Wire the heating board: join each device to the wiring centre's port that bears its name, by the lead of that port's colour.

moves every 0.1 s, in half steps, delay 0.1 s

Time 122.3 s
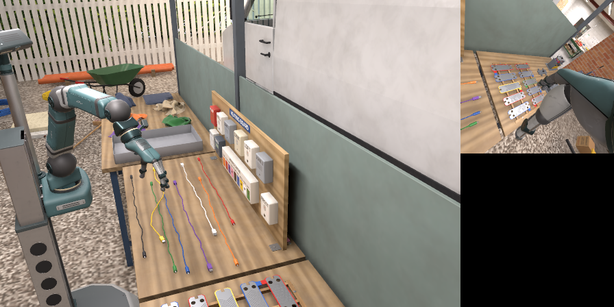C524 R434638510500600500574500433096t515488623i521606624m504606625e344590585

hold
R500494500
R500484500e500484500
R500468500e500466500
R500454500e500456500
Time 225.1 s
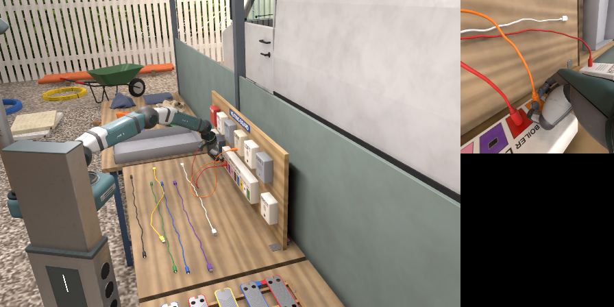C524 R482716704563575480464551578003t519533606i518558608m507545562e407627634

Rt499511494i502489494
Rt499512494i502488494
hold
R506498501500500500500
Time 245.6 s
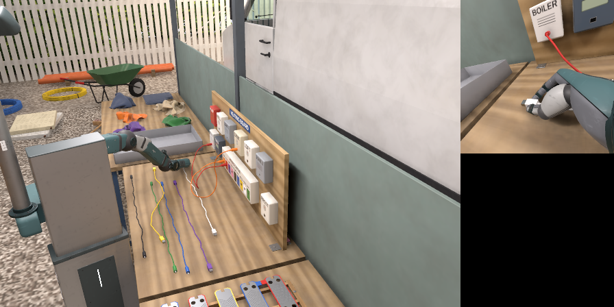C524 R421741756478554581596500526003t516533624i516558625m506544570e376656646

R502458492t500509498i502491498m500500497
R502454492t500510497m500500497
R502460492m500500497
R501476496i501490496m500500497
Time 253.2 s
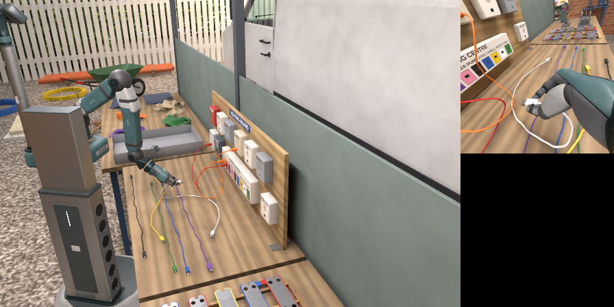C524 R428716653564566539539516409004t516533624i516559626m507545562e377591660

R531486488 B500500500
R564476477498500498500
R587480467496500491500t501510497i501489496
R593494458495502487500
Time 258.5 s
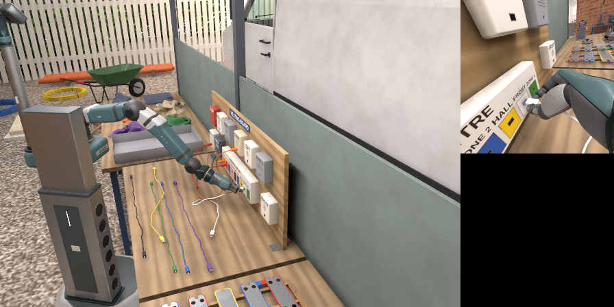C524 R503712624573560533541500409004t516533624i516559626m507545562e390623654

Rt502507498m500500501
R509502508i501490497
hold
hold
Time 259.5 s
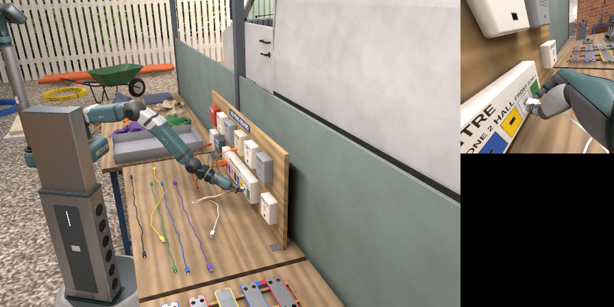C524 R503712624573560533541500409004t516533624i515560626m507545564e390624654

R500500500t500499500i500501499m500500499
R500500500500500500500t500497500i500503499
Rt500495499i499504499
Rt500496500
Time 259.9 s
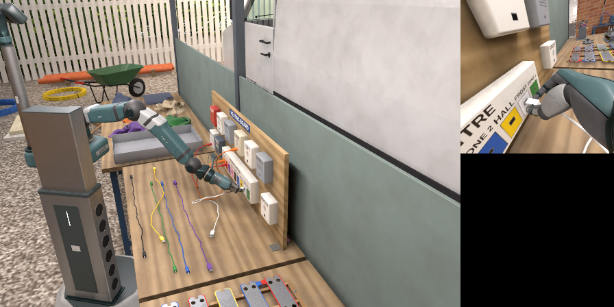C524 R503712624573560533541500409007t516531624i515562626m507545563e390623654

R498500500t500499500i499504500m500500502
R486502497i500502500
R477504495500502500500i500501500m500499507
R471504492t499500500i500499500m500497506
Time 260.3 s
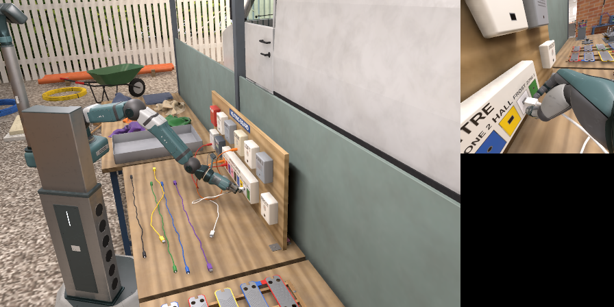C524 R501713624573560532541500409011t516529624i515566626m507545565e390622653

R473502492500502500500m500499507
R483500494m499500505
hold
R498502500500500500500
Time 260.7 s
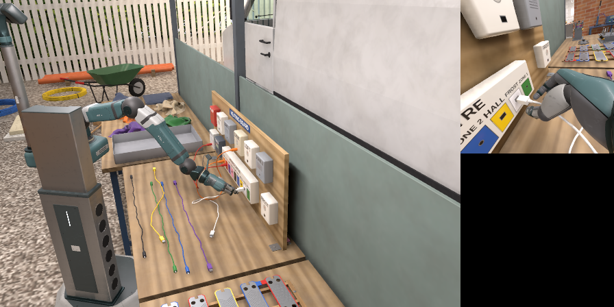C524 R497713623573560531540500408010t515529624i515565626m506543572e389620653

R500500500m500500501
Rt500505500i501494500m500500501
hold
Ri501494500
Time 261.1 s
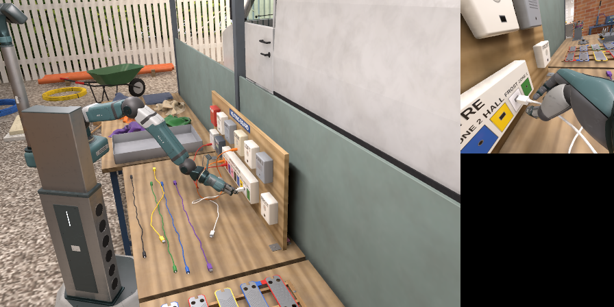C524 R497713623573560531539500408005t515532624i516561626m506543574e389620653

R502498498t500504500i501494500
Rt500504500i500494500
R500500500t500504500i500494500
Rt500504500i501494499
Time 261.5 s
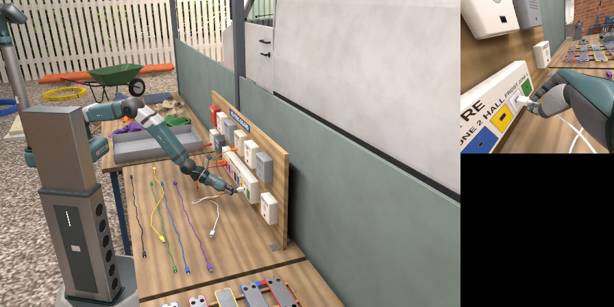C524 R497713622573560531539500408000t515536624i516555626m506543574e389620652

Rt500505500i501495499
Rt500507498i501491497
R505500503t501512496i502486495m500500497
R511500506t501515495i503483494
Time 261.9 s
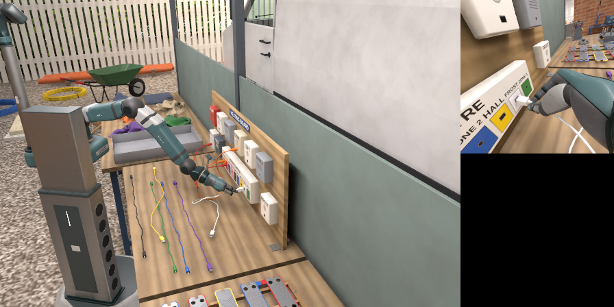C524 R497713622573560531539500408000t515537625i516554626m506543574e389620652

R517500508500498500500t501516494i503482493m500500497
R521498509t502518493i504480492m500500497
R522498511t503520493i503478491m500500497
R526498512500498498500t504522491i504476489m500500497
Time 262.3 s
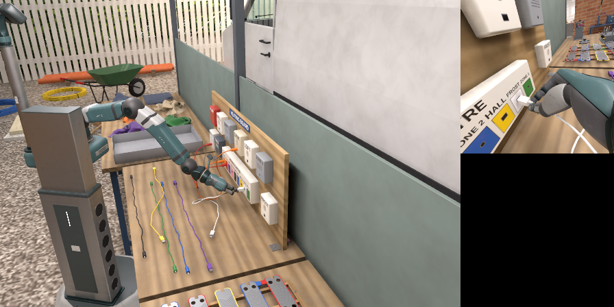C524 R499713623573560532540500408000t513538624i516552626m506544569e389621653

R528500514t505523491i505475489m500500497
R527498516498496500500m500500497
R525496518m500500497
R525496518
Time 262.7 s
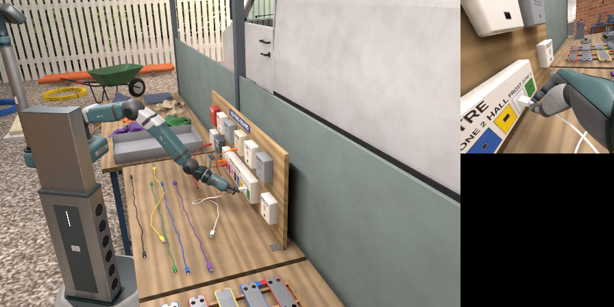C524 R500713623572561532541500409000t511538624i516553626m506544565e390622653

R523498519m500501497
R521500519
R512500511
R501498504500500498500
R497498503500500498500
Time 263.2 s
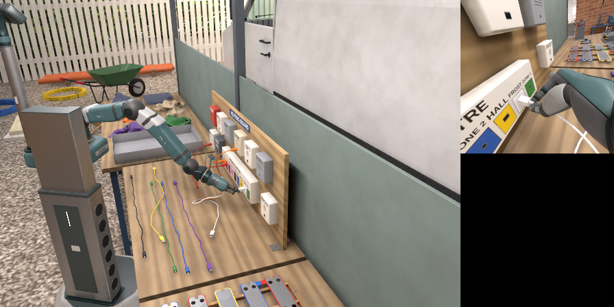C524 R500713623573561532541500409000t512538624i516553626m506545563e390622653

R495496503500500498500
hold
R500496502500500500500
hold
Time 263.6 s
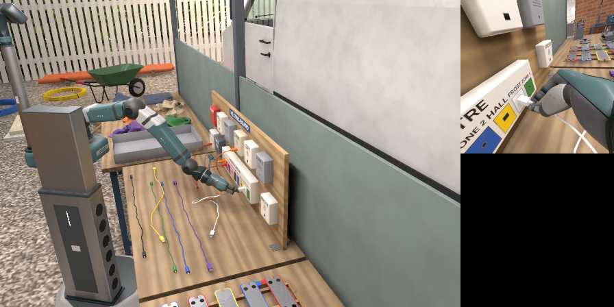C524 R499713623573560532540500408000t513538624i516552626m506545563e389621653

R500498502
R500498502
hold
Rt504520492i504479491
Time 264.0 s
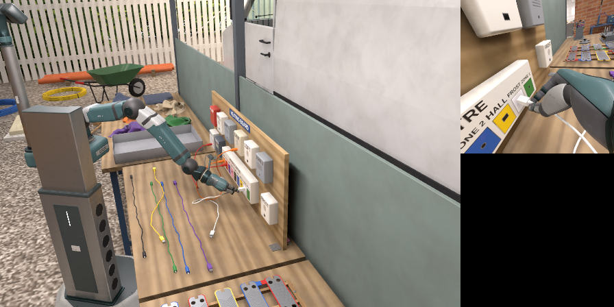C524 R499713623573560532540500408000t513538624i516552626m506545563e389621653

R498496502t503513495i502487495m500500502
R497496503t502499499i500503499m500499507
R497496503t502490500i499514500m500498508
R497492503t502488500i499516499m500500506
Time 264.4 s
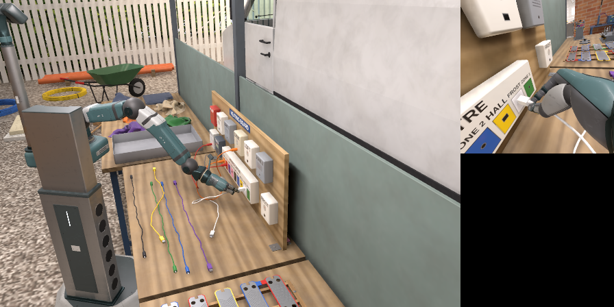C524 R499713623573560532540500408000t514536624i516554626m506544567e389621653

R492478498495496505500t501489500i499515499m500500503
R485468495489494512500t500495500i499506500m500500502
R480458488482490517500m500500502
R479460481479486522500t500501500m500500502
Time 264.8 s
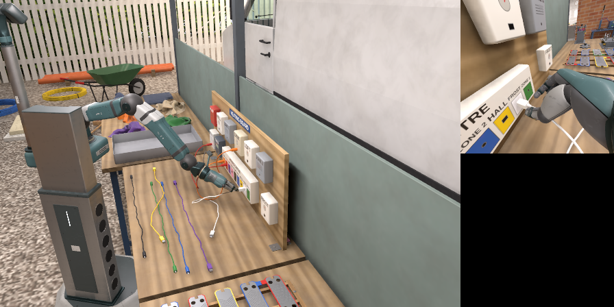C524 R496708622569566531543497410016t515525624i515569625m506543572e388616653

R482468478477484524500m500500502
R483480476477484524500i500499500
R483490474479484524500
R483496472479484522500
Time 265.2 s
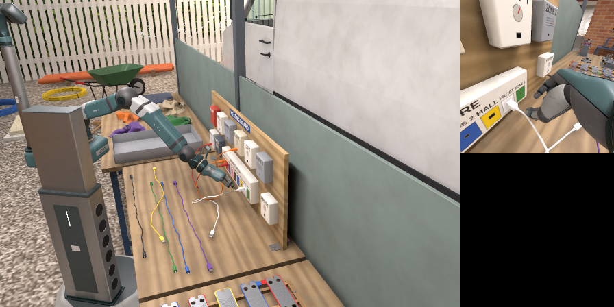C524 R491703616551582524555490417014t515526624i515568625m506543574e384608651

R482504472479482522500
R480508469477480522500
R478512467477480522500
R477516466479480522500
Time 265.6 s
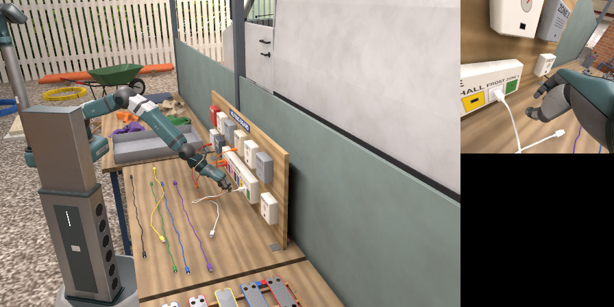C524 R487704610537592517566487426014t515526624i515568625m506543574e383608649

R475520464479480522500
R473524464479480520500
R471528461479478520500
R470532461479478520500
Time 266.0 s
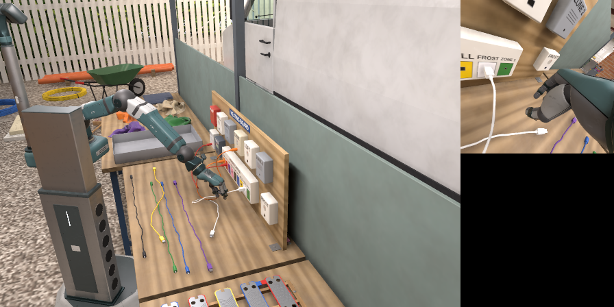C524 R481709603520598506578488439014t515526624i515568625m506543574e382610646

R468536460479478520500
R468538460480478518500
R466544460480476518500
R464546460480476518500
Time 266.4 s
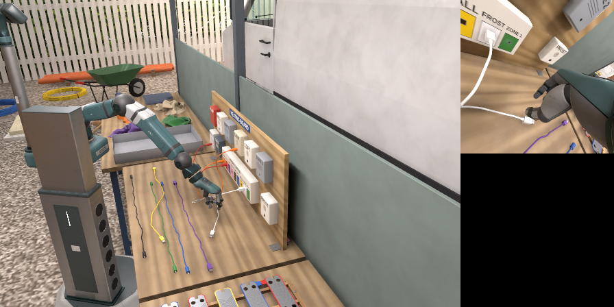C524 R473719593504600491590492457014t515526624i515568625m506543574e382615641

R465550464480476518500
R468554467480476516500
R477554475483480513500
R485546485488484510500
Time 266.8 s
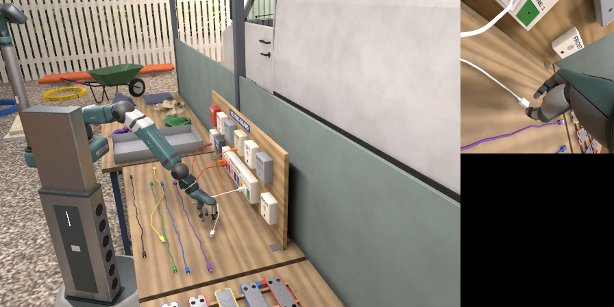C524 R467728586496598479596498472014t515526624i515568625m506543574e382620638

R493526492492490507500
hold
hold
hold
hold
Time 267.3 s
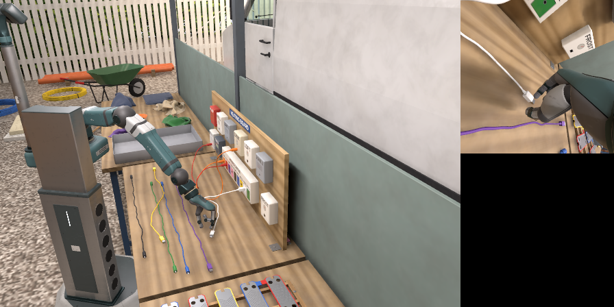C524 R466733584494596474598500478014t515526624i515568625m506543574e382625637

R516508499
R531516496500500500500
R532524495
R522526494500500498500
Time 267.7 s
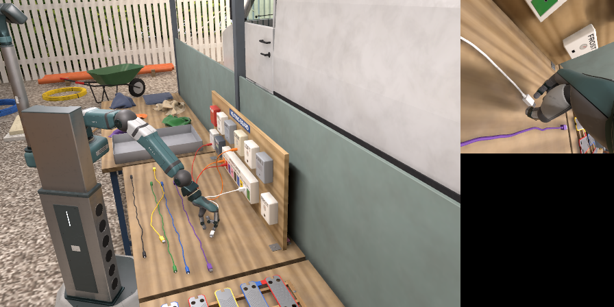C524 R470735584494597475598501478014t515526624i515568625m506543574e383630637

R509526496
R503524497
R500514498500500500500
hold
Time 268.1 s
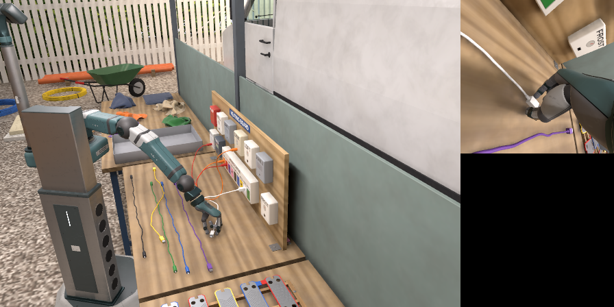C524 R472740583494597475598500478014t515526624i515567625m506543574e384638636

R500504500
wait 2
R500502500t500504500i500495500
R500500500
Rt500504500
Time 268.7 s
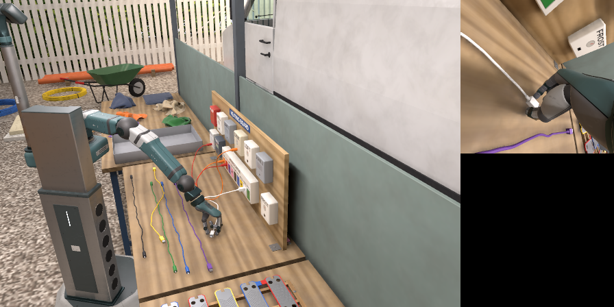C524 R472740583494597475598500478012t515528624i515566626m506543574e384638636

Rt500504500i501494500
Ri501494500
Rt500503500i501494500
Rt500504500
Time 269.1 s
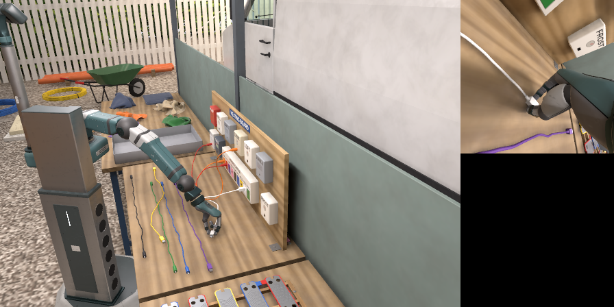C524 R472740583494597475598500478005t515532624i516561626m506543574e384638636

Rt500505498i501493497
Rt501512496i502486495m500500497
R498500500t501517493i503481492
R498492500t501512496i502488496m500500497
R500482500t500507498i501493498m500500497
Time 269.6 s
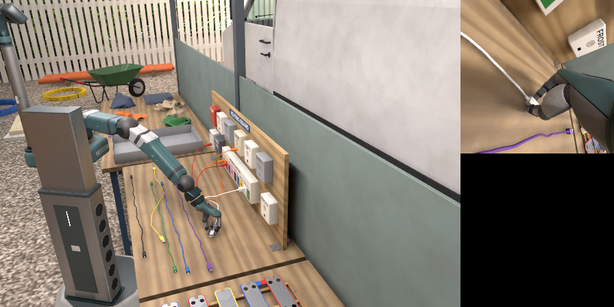C524 R472740583494597475598500478003t515533624i516559625m506543572e384638636

R501468504m500500497
R502458509m500500497
R502456509m500500497
R500460508
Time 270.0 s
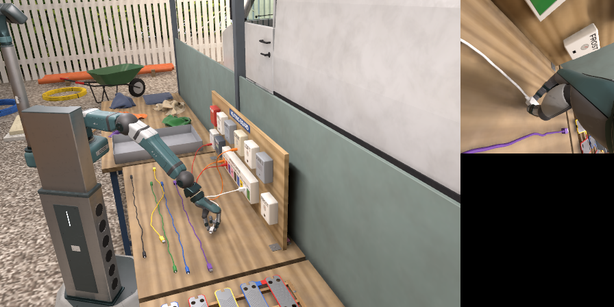C524 R472734583495597475598500478004t515533624i516559625m506543569e384632637

R501476506t501507498m500500497
R502490502500500500500
Rm500500497
hold
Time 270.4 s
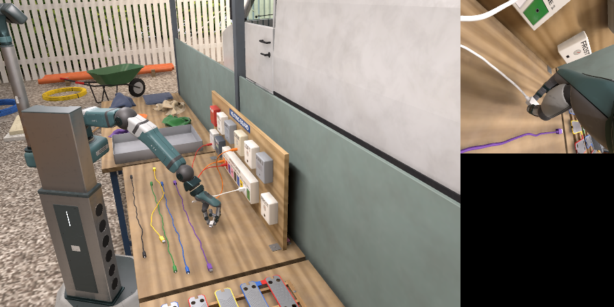C524 R472729585495597475598500479004t515533624i516559625m506544566e383628638

R498496502502502500500
R488478510510512500500m500501498
R475458519518522500500
R458454534525528499500t501508498i502491497
